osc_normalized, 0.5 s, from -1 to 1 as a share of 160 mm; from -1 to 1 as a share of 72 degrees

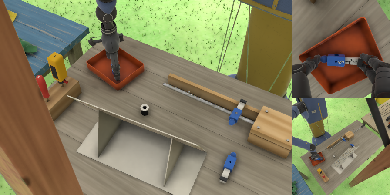R 754 -348 37, 0 0 -100, -61 -79 0, 114, tips 0 -71 177, 15 65 178, -15 65 178. Camera 1431 461 1043, -47 -44 -76, -65 76 -4

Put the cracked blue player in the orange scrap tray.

[-0.006, -0.001, -0.077, 0.000, 0.000, 0.000, -0.29, 0.000, 0.013, 0.000, 0.000, -0.009, -0.005, 0.000, -0.009, -0.004]
